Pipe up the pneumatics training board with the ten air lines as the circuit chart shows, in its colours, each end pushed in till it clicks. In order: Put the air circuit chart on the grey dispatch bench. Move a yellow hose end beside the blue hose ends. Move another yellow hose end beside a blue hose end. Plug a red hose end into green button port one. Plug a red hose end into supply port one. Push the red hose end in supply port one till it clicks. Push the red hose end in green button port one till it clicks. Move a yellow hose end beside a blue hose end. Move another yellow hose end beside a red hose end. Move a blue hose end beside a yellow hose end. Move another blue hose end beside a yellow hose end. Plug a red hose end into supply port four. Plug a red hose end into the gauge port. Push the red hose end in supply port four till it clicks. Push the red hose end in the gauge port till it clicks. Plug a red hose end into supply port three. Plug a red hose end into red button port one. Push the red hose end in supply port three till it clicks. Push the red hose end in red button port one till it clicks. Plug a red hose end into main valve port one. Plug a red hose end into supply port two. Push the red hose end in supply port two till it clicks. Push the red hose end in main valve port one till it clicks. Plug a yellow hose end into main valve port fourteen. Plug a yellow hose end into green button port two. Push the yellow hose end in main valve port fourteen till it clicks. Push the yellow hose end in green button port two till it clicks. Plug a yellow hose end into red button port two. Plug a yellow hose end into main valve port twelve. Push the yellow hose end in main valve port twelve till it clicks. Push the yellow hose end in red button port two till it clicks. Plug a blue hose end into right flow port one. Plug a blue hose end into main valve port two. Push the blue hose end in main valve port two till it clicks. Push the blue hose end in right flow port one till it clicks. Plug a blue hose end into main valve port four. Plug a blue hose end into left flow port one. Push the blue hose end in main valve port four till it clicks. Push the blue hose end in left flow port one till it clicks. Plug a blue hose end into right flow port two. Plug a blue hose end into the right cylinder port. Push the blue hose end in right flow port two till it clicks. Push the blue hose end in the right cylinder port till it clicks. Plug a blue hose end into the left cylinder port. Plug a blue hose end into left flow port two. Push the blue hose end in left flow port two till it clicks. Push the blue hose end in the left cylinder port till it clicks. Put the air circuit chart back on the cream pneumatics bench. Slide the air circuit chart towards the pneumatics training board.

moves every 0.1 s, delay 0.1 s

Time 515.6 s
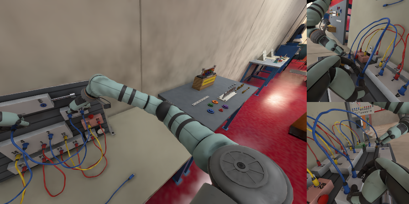C535 R419582347464582545421499439012t514522590i514557592m505536562e520569337 L384575312454581537422483440003t518472591i519452592m506462552e406590245 E462531

R523468501503500495500 L514494506499499499500e496493500
R525466502503500495500 L518493512499498498500e497490504
R525465503504500495500 L518492518498498498500
R523465505504500495500 L515492523498499498500t501488494i499512493
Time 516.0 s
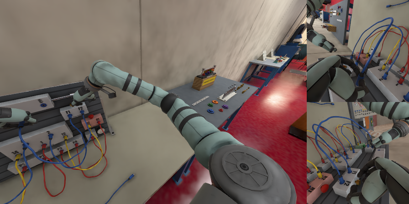C535 R428570348469582548421506439013t514521591i514557592m505536562e524561340 L389573315454582534423482439003t518472591i519452592m506462552e405587245 E462531

R519466508503500495500 L513492524498499498500t501489495i499511494
R514470509503500495500 L511493522499498499500t501487494i500512493
R509478508 L508494515500499499500t501485492e502487507
R505486505502501498500 L505496508500500499500t501483490i503513491e497490502
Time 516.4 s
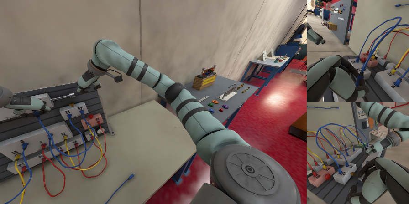C535 R436555352475581553422516439013t514521591i514557592m505536562e527549340 L395570327456584530424482438002t519472591i515453591m506462552e408579252 E462531

R502492502 L502498503t501482489i504515490
Lt500486492i503512493
Lt499491495i502508496m500500499
Lt498491495
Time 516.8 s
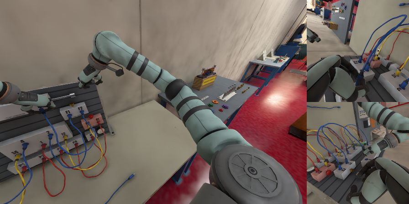C535 R437553353477581554422518440013t514521591i514557592m505536562e527547340 L396570328456585530424483438002t520472591i515453591m506462552e407578253 E462531

R501498498
Lm500500501
hold
hold
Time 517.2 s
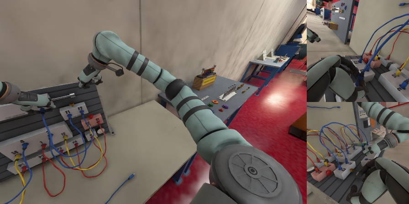C535 R437553353477581554422517440013t514521591i514557592m505536562e527547340 L396570328456585530424483438002t518472591i517452592m506462552e407578253 E462531

hold
hold
L498497501497501498500
L496497504494502496500
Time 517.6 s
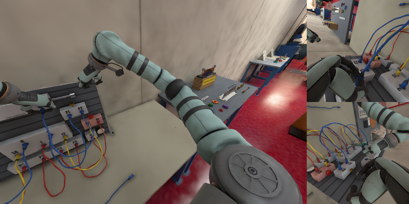C535 R437553353477581554422518440013t514521591i514557592m505536562e527547340 L396570329457585529423483438002t517472591i517452592m506462553e407576253 E462531

L494498507493503495500t500489495i500510494
L493498508494503495500t501487493i501512492
L495497506497502497500t501485492i502513491
L496497503t501483490i503514490
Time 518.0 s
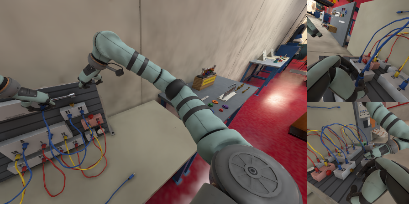C535 R437553353477581554422518440013t514521591i514557592m505536562e527547340 L393570332464591522420482443002t518472591i515452592m506462553e408567256 E462531

L496498502t501482489i504516489
L495498502t499484491i503514491
L494499503t499483489i504516489
L493500503t498481488i504517488
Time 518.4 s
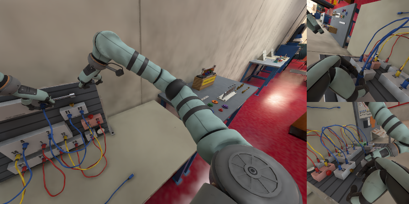C535 R437552353477581554422517440013t514521591i514557592m505536562e526547341 L391569334464591523419483443001t521471590i515452591m506462553e407565258 E462531

hold
Lt496482489
Lt495483489
hold
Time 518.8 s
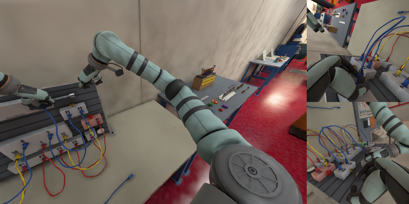C535 R437553354477581554422517440013t514521591i514557592m505536562e525547341 L391569335464591523419483443000t523470590i515452591m506462553e407564258 E462531

hold
L497500498
L499500496
L503500494
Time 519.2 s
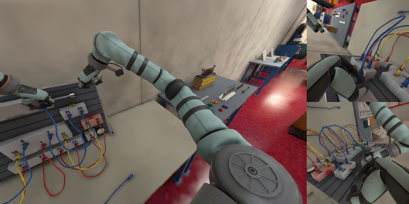C535 R437553353477581554422517440013t514521591i514557592m505536562e526547341 L391569334464590523420483443000t522470590i515452591m506462553e407565257 E462531

L506498492t494483489i504518488
L508496492t495484490i504517489
L507496492t495488493i503513492m500500499
Lt495492495i502510494
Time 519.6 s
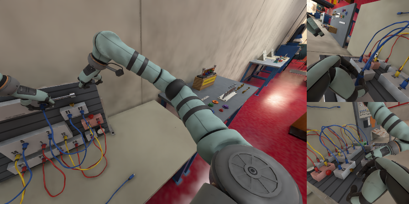C535 R437553353477581554422518440013t514521591i514557592m505536562e527547340 L394569332464591523420483443001t518471591i515452592m506462553e408568256 E462531

L502498497
hold
Lt500492496
hold
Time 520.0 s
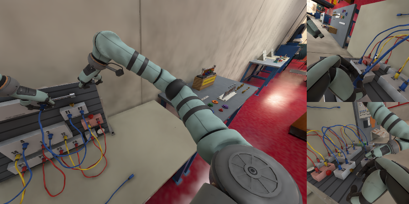C535 R437553353477581554422517440013t514521591i514557592m505536562e527547340 L394569331464591523420483443002t513472590i515452592m506462552e407568256 E462531

hold
L501499499499495499500
L500501500498490497500
L498502501497487496500
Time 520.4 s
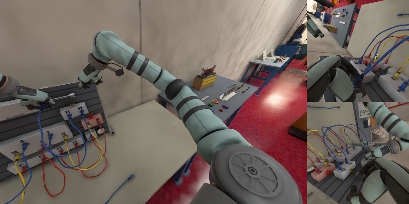C535 R437553353477581554422517440013t514521591i514557592m505536562e527547340 L394569331464591520422483439002t513472590i515452592m506462552e407568256 E462531

L496502502497488497500t502492497m500500501
L495501503498492498500
L495499503
L495498503
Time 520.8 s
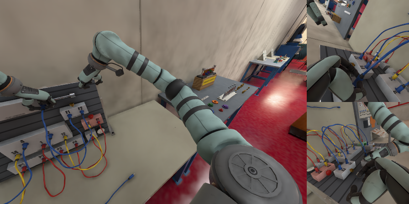C535 R437553353477581554422517440013t514521591i514557592m505536562e527547340 L392571333466593511431484429002t514472590i515452592m506462553e408566257 E462531

L495498502t501489495i502511492
Lt502487494i503513491
Lt502485493i503515489
Lt502484492i502516488
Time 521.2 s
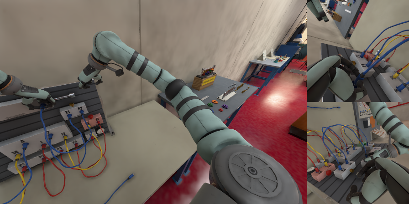C535 R437553353477581554422517440013t514521591i514557592m505536562e526547341 L391570334466593511431484429002t514472590i517452592m506462553e407564258 E462531

Lt502482491i504518486
hold
L497499499
Li504519485
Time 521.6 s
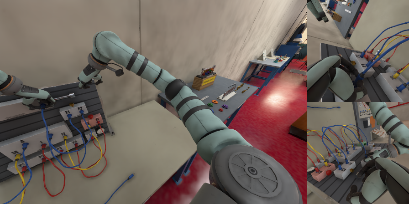C535 R437553353477581554422517440013t514521591i514557592m505536562e526547341 L391571334466593511431484429002t515471590i516452592m506462553e407564257 E462531

hold
L498499499t501489496i502512493
L499499499t500499500i500501500
L500499498t500501500i500499500
L501499498t500502500i500498500
